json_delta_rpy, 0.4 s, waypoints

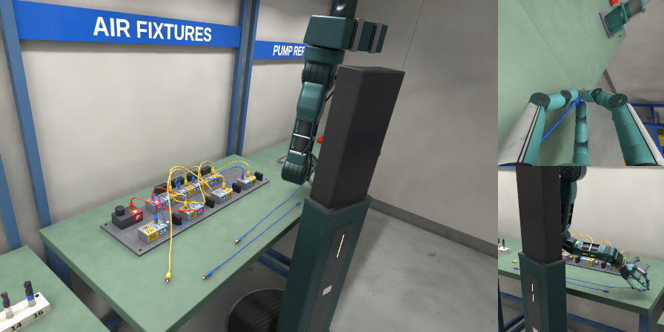R 283 -301 56, 27 -78 -56, -73 -55 42, 10, tips 0 -14 152, 9 5 150, -13 8 152. Base. Camera -656 835 730, 72 -57 -41, -57 -81 12

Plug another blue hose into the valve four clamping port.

{"arm": {"position": {"x": 8.7, "y": 12.2, "z": 20.0}, "rotation": {"roll": 4.0, "pitch": -0.4, "yaw": -3.1}, "grip": 0.05, "thumb": {"thumb_x": 0.0, "thumb_y": 1.9, "thumb_z": -1.4}, "index": {"index_x": 0.0, "index_y": 0.7, "index_z": 0.2}, "middle": {"middle_x": 2.6, "middle_y": -1.4, "middle_z": -1.7}}, "base": {"forward": -0.1, "left": 0.0, "turn_left": 0.0}}
